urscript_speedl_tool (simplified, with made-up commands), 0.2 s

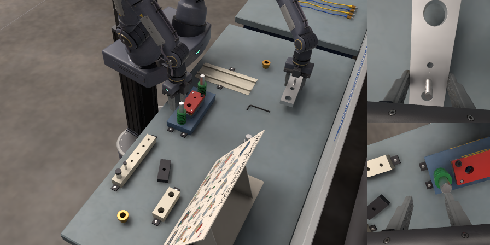R -26 1000 1018, 0 100 0, 64 0 77, 49. L 476 1104 1235, 0 100 0, 90 0 -43, 56. Base. Camera 1165, 0 74 68, 100 0 0

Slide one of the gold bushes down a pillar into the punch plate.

right: speedl(in_tool([-0.063, -0.216, 0.031, 0.00, 0.00, 0.00]), a=5)
right: rq_move(134)
left: speedl(in_tool([-0.156, -0.162, -0.059, 0.00, 0.00, 0.02]), a=5)
left: rq_move(149)
set_base([0.000, 0.000, 0.00])
